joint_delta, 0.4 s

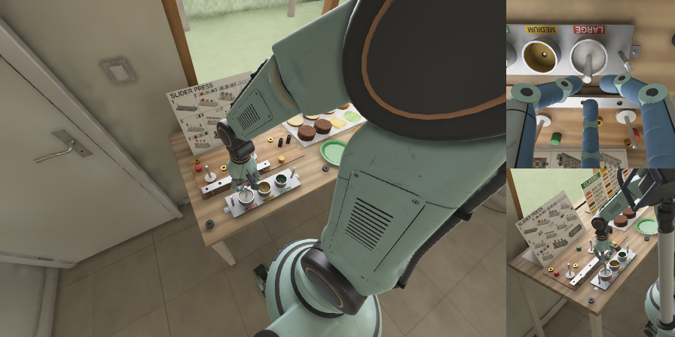R joints -9 2 132 -3 40 -47, 317 49 144, -1 -1 -100, 53 85 -1, 23, tips 0 -19 146, 17 10 146, -17 10 146. Torso joints 289. Base. Head -30 55. Camera 33 174 670, 50 -29 -82, -50 -87 0

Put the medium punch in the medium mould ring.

R463598347497558536501t500500500i500500500m500500500 B500500500
